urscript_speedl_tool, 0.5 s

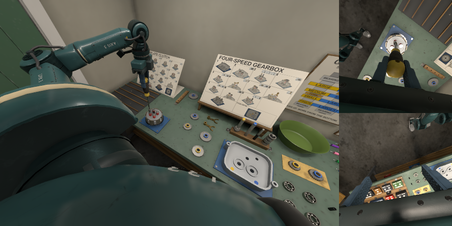R 438 139 -279, 0 100 0, -72 0 69, 110. L -118 298 487, -3 100 0, 26 1 97, 31. Base. Head 44 46. Camera 586, 0 72 69, 100 0 0

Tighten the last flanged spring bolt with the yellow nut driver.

speedl(in_tool([0.000, 0.000, 0.000, 0.00, 0.00, 0.00]), a=5) # right
rq_move(0) # right
speedl(in_tool([-0.001, -0.002, 0.005, -0.02, 0.01, 0.66]), a=5) # left
rq_move(205) # left
set_base([0.000, 0.000, 0.000])
set_head([0.00, 0.00])
